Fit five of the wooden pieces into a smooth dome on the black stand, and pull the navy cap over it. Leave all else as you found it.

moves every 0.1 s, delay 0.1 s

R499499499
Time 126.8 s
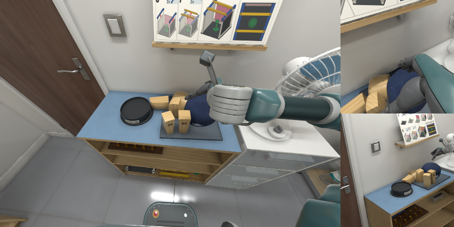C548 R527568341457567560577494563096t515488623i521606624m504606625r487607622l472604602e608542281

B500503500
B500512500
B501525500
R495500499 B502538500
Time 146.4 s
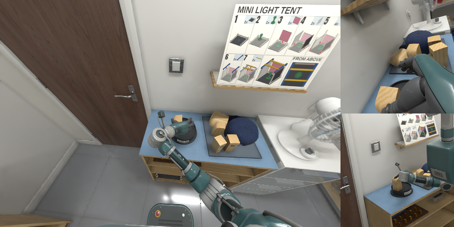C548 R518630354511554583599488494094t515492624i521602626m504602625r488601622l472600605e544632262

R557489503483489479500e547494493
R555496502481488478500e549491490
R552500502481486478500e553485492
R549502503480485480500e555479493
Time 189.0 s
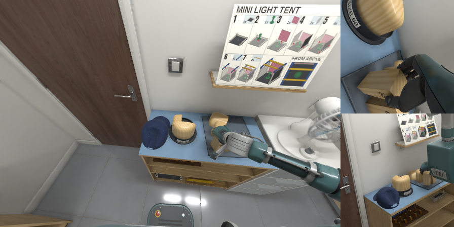C548 R569642329541590516459503591049t517514625i520579625m503577626r487576622l472573609e620575247

hold
hold
R500490495
R502481488
R505479476t500543486m501485496
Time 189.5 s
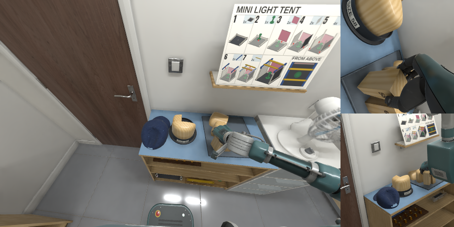C548 R569641328541590516459503591049t517514625i521579625m503577626r487576622l472573609e620574247

R510485466500501500500
R520491461500503500500
R530495462499505499500
R543498475499506499500
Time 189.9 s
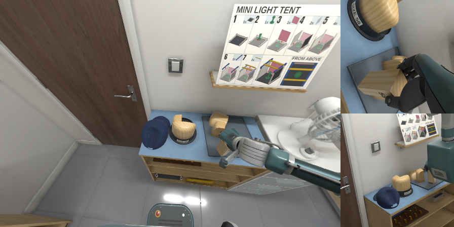C548 R575634316541590515460502592049t517514625i521578625m504577626r487576622l472573609e624562236

R553499491499506500500t499543486i500476495
R559500505499506500500
R557500514499505499500
R549501522500505499500
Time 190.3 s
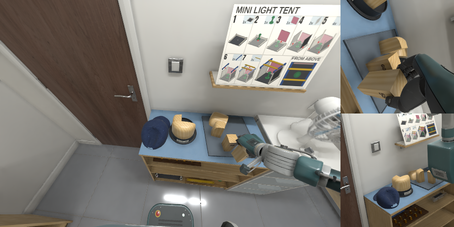C548 R596634311543590511468504595049t516514625i521578625m504577626r487576622l472573609e624546226

R541503527500504499500
R531506527
R525509524500502499500
R516514518
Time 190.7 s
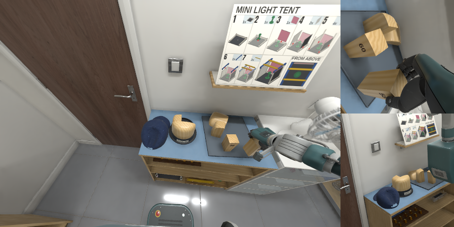C548 R614636321544590508473505596049t515514625i521578625m504577626r487577622l472573609e624549228

R509516511
R503511504
hold
R499499499
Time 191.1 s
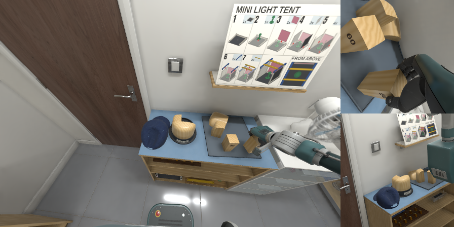C548 R619642327544589507475505597049t515514625i521578625m504577626r487577622l472573609e624555231

hold
R499500499
R499504499501500500500
R499509498502501500500
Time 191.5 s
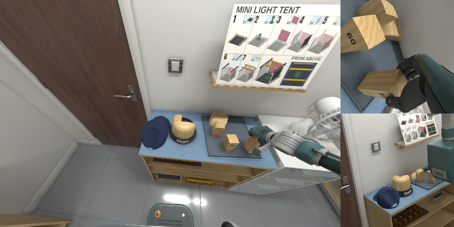C548 R619642327545589507475505597049t515514625i521578625m504577626r487577622l472573609e624555232

R498511498502502500500
R498510498
R498507498
R499504498
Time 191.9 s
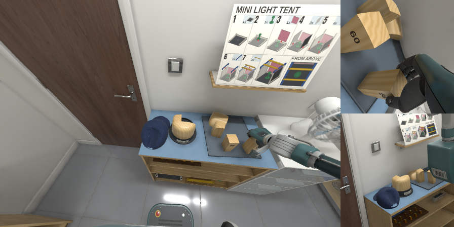C548 R619646327545589508476503597049t515514625i521578625m504577626r487577622l472573609e624557233

R499502499
hold
hold
Rt501490500i500511500m500512500r500512500l501507500
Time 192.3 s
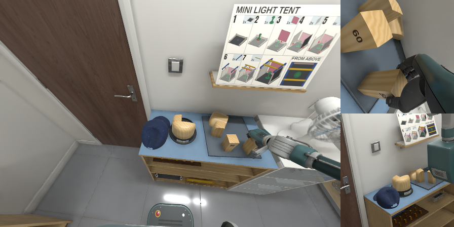C548 R619647327545589509476503597049t515514624i521578625m504578626r487577622l472573609e624558233

Rt502485500i500517500m500513500r500515500
Rt504481499i500517499m500514500r501516499l501507500
Rt502489499i500509499m500506500r500504499l500505500
Rt499500500i500497500m500498500r500496500l499504500
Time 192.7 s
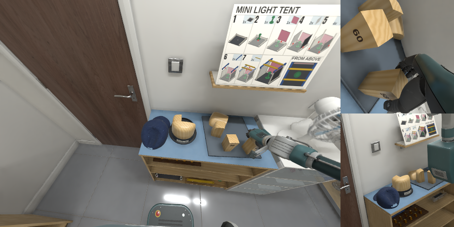C548 R619648326545589508476503597079t517499624i522594625m504591626r488592622l473581609e624558233

Rt498507500i500493500m500495499r500493500l499504500
Rt498509500i500493500r500495500
Rt499507500m500497500
hold
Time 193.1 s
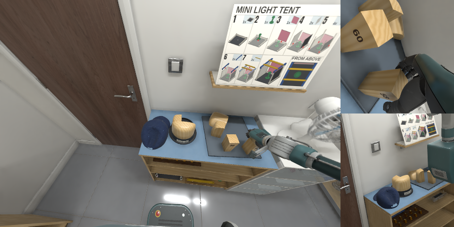C548 R619648326545589508476503597067t515505624i521588625m504587625r488586622l472586609e624558233

hold
Rt500501500
hold
R499498499t500497500i500501500m500503500r500504500l500505499
R499490499t500491500i500507500m500509500r500510500l500510498
R498482499t500489500i500510500m500512500r500512500l500511497
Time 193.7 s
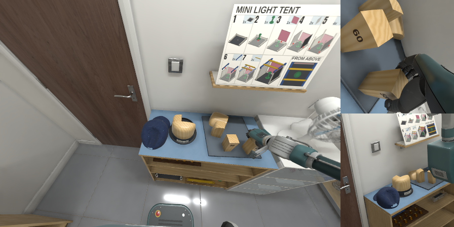C548 R619648326545589508476503597064t515507624i521587625m504586625r488586622l472587609e624558233

R496476500500501500500
R493475502500500500500l500503499
R484477510498495501500
R474481518495488502500
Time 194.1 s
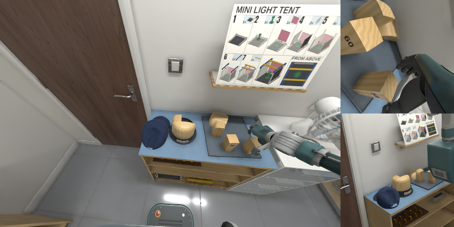C548 R618638328545589509476503597086t515496624i522597625m504598625r488598622l472598606e624554231

R466488523492480503500
R465492524490474504500
R465495524490471505500
R466496523491470505500e494522531
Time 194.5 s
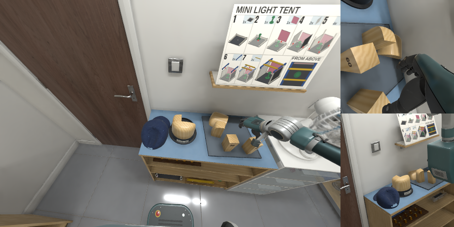C548 R606634336539592509453511587086t515496624i522597625m504598625r488598622l472597606e624561237

R467498521491469505500
R468499521492469504500
R467502522494469504500
R466505523495472504500
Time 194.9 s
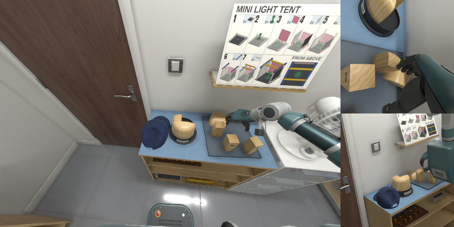C548 R593633346527595511420516558086t515496624i522597625m504598625r488598622l472597606e620570251

R468508521496478503500
R473509517498484501500
R484506509499491500500
R494502502500497500500
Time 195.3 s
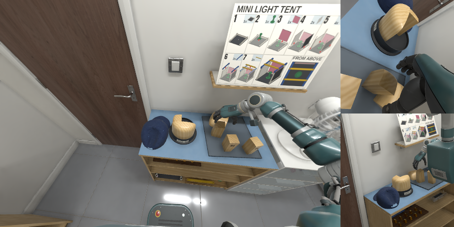C548 R580636354519597513405515527086t515496624i521597625m504598625r488598622l472597606e612578266

R500499499
hold
R499501499t500504500i500496500m500497500r500497500l500497501
R498509500t500506500i500494500m500495500r500495500l500496502
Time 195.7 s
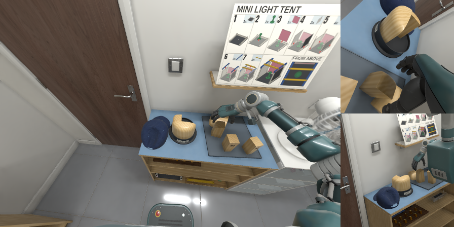C548 R579637356518597514404515525086t515496624i521597625m504598625r488598622l472597606e611579268

R499518499i500494500r500495500l500495502
R499523499501501500500t500505500i500494500m500495500r500495500l500494501
R499523499t500505500i500493500m500495500r500495500l500496501
R499521499t500505500i500493500m500495500r500495500l500494500
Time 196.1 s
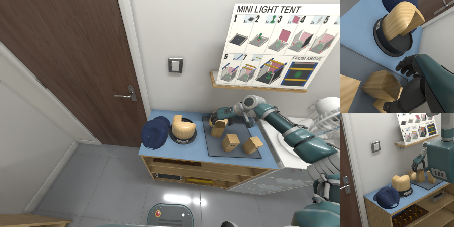C548 R579643356518597514404514525074t515502624i521590625m504593625r488592621l472590609e611582268

R499519499t500505500i500494500m500495500r500495500l500494500
R499517499t500505500i500494500m500495500r500495500
R499516499500500500500t500505500i499500500m500495500r500495500l500494500
R499510499t500505500i500501500m500495500r500495500l500494500
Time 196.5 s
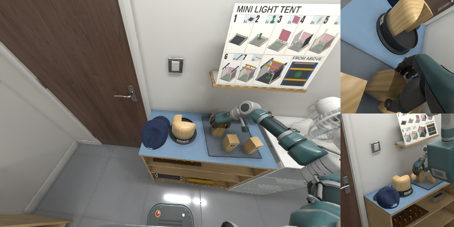C548 R579653356518597514404514526059t515509624i521582625m504585625r488585621l473582609e609586268

Rt499500500m500495500r500495500l500494500
Rt500499500m500495500r500495500l500494500
Rt500508499i500495500m500498499l500503500
Rt502527496i499487499m500495499l500504500
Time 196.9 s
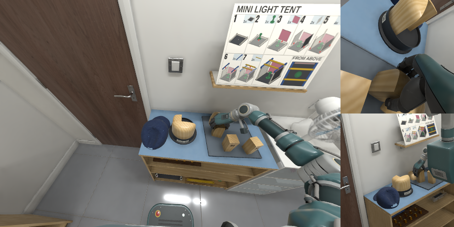C548 R579655356518597514404514525058t515509624i521584625m504581626r488579622l473575609e608586268

Rt503541490i499479497m500491498
Rt503543488i499478497m500489498r500494499
Rt503542487i499475496m500486497l500499500
Ri500474495m500485497l500498500
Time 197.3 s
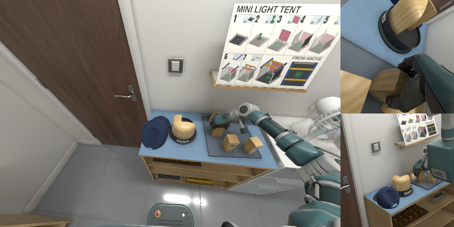C548 R579654356518597514404514526053t516514624i521583625m504582625r488579622l472579609e608586268

hold
R498496499r501494499
R499492499
R499486499
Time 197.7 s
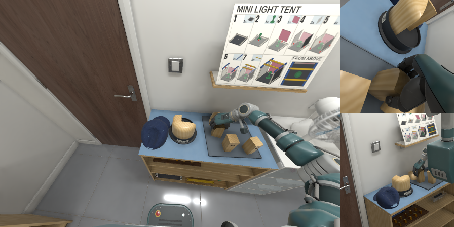C548 R579654356518597514404514525053t516514624i522582625m503581625r487578621l472577609e608586268

R499483499
R499487498
hold
R499498499
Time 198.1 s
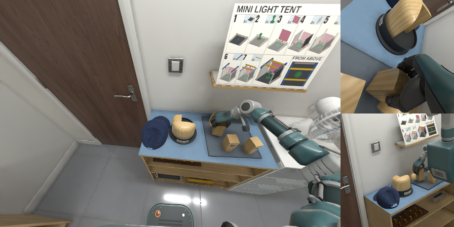C548 R579649356518597514404514525052t516514624i522582625m503581625r488578621l472577609e609584268

Rt501542487m501486497
R498497499
R495487500e501494502
R491477502500502501500e502491503
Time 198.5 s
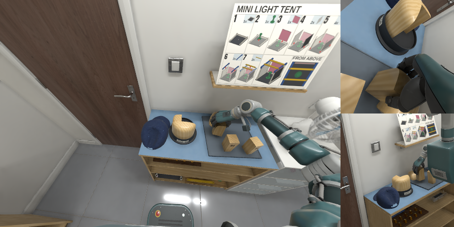C548 R578648356518597514404514526053t516514624i522582625m504581625r488578621l472577609e610583268

R485475505501512503500e503492501
R479480507501522505500
R479485508502529507500
R482489507502531507500
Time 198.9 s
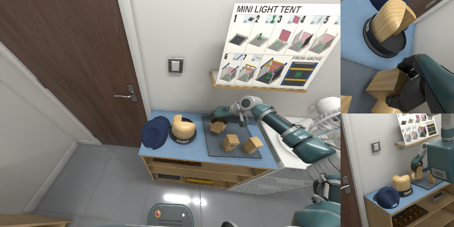C548 R572640358516598512411509545053t516514624i522582625m504581625r488578621l472577609e611581267

R485493506501532507500
R485493506501532506500
R485494505500533506500
R485494505500533506500
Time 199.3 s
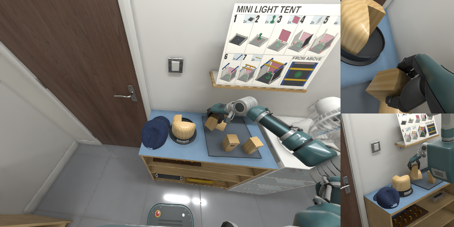C548 R567637361512599508435502576053t516514624i522582625m504581625r488578621l472577609e611581266

R486495505500533506500
R487494505499533505500
R487495504498533504500
R487495504498533504500
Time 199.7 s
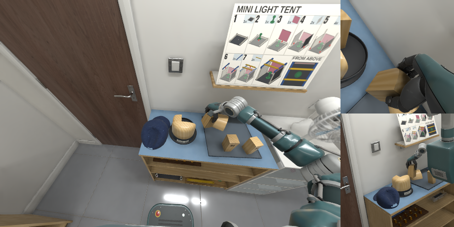C548 R561635363506600503477499597052t516514624i522582625m504581625r488578621l472577609e608585269

R487495504498533503500
R487495504497533503500
R487495504497533503500e476508525
R487495504497533502500
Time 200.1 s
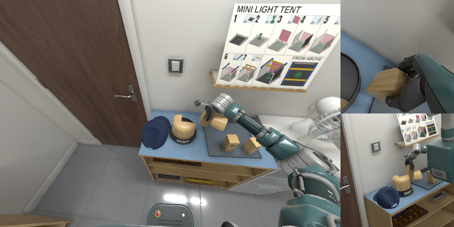C548 R556634365501600497524502597052t516514624i522582625m504581625r488578621l472577609e601591276

R487495504496532501500t500542486i498474495m501486497
R486496503495532501500
R486496503495533501500
R485496502495533501500
